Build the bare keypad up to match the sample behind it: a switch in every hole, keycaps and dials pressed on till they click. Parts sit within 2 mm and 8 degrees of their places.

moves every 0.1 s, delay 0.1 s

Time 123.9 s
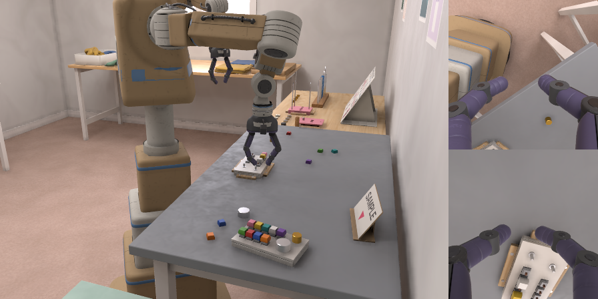C520 R523615538501600500400501507025t500479646i500520647e528519495 L492580690500600500582500557031t500524647i500476647e456492724

R475501441499489501500e454500442
R474501442499489500500e444503446
R472501444500489500500e433503450
R469502445500489500500
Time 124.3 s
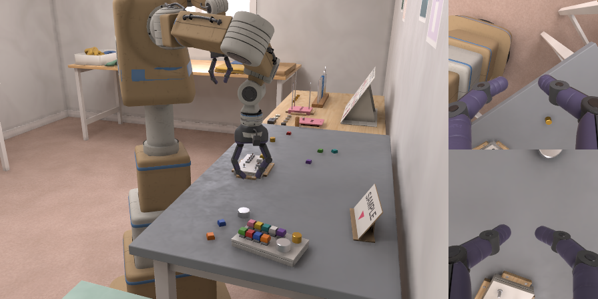C520 R513614513500600500400500490025t500479646i500520647e508519470 L492580690500600500582500557031t500524647i500476647e456492724

R469502447499490500500
R470504450499490500500
R473506458499491500500
R477509466499493500500
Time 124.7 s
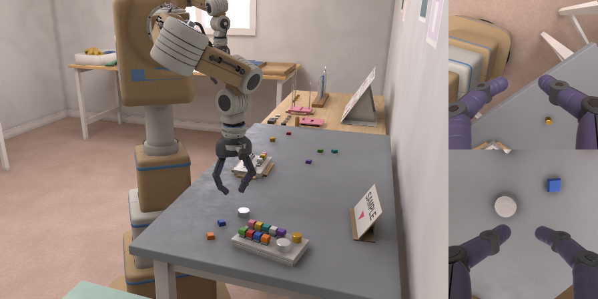C520 R501615491500600501403500476025t500479646i500520647e474521455 L492579690500600500582500557031t500524647i500476647e456492724

R483510476499495500500
R489509485499497500500
R493507491
R497504496500499499500
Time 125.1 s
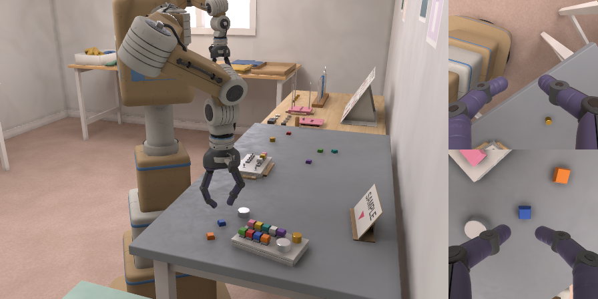C520 R494619482500600500405500469025t500479646i500520647e459521454 L492579690500600500582500557031t500524647i500476647e456492724

hold
R499501501500500500500
hold
hold
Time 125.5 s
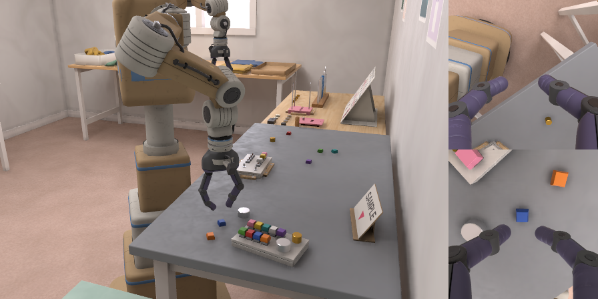C520 R494620481500600500405500469025t500479646i500520647e458521454 L492579690500600500583500557031t500524647i500476647e456492724

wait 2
R500501501
hold
R500501501
hold
